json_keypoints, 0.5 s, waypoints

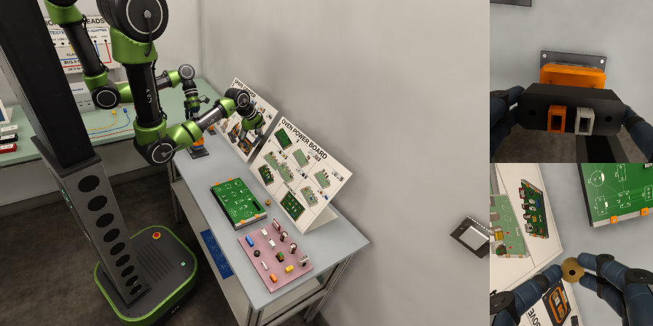R 473 -283 184, 0 0 -100, -89 46 0, 15, tips 0 -17 145, 12 15 146, -12 14 146. L 424 36 155, 0 1 -100, -31 -95 -1, 95, tips 0 56 146, 12 -56 147, -12 -56 147. Base. Camera -244 -851 847, 59 49 -64, 68 -73 7
{"right": {"points": [473.4, -282.5, 304.4, 489.0, -290.8, 184.4, 458.0, -274.9, 184.4], "thumb": [0.0, -17.4, 145.2], "index": [11.5, 14.5, 145.9], "middle": [-11.5, 14.5, 146.0]}, "left": {"points": [424.3, 34.9, 274.7, 406.6, -18.2, 154.1, 441.6, 90.8, 155.4], "thumb": [0.0, 55.7, 145.6], "index": [11.5, -56.0, 146.8], "middle": [-11.5, -55.8, 146.7]}, "base": [0.0, 0.0, 0.000]}

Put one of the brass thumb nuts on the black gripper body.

{"right": {"points": [473.5, -282.1, 304.6, 482.6, -287.1, 184.6, 464.5, -277.8, 184.6], "thumb": [0.0, -10.4, 143.0], "index": [11.5, 9.3, 144.0], "middle": [-11.5, 8.4, 144.1]}, "left": {"points": [426.8, 32.8, 262.7, 410.3, -12.1, 142.0, 441.5, 82.3, 143.6], "thumb": [0.0, 37.8, 146.5], "index": [11.5, -42.0, 147.8], "middle": [-11.5, -40.4, 147.5]}, "base": [0.0, -0.3, 0.000]}
